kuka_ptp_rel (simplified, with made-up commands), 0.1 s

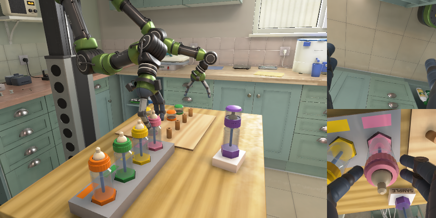R joints 22 15 92 -36 -91 -104, 537 -465 993, 13 1 -99, 19 98 3, 53, tips 0 -35 145, 12 34 146, -12 35 146. L joints 0 39 37 0 -116 0, 601 221 896, 0 0 -100, -100 0 0, 126, tips 0 75 145, 12 -74 147, -12 -74 147. Torso joints 765. Base. Camera 748 -1087 1262, -26 91 -33, 96 26 -2

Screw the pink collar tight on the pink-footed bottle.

R: PTP_REL {A1 1.61, A2 -0.73, A3 0.89, A4 6.79, A5 4.79, A6 -12.06}
R: GRIP(53.6)
L: PTP_REL {A1 0.00, A2 0.07, A3 -0.14, A4 0.00, A5 0.07, A6 0.00}
